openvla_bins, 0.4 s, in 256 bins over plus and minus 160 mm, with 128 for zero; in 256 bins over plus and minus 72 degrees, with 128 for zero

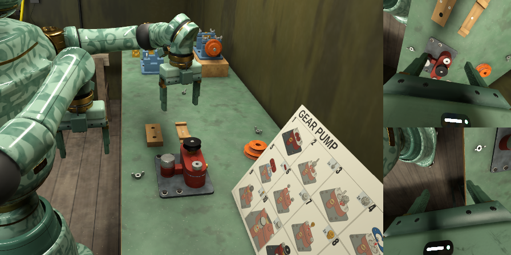R -257 55 796, -4 86 51, 97 -8 22, 90. L -34 -71 971, -4 86 50, 89 -20 41, 90. Base. Camera 607, 4 -86 -50

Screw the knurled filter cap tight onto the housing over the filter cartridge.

128 128 128 128 128 128 208 131 120 142 128 121 124 209 128 128 128
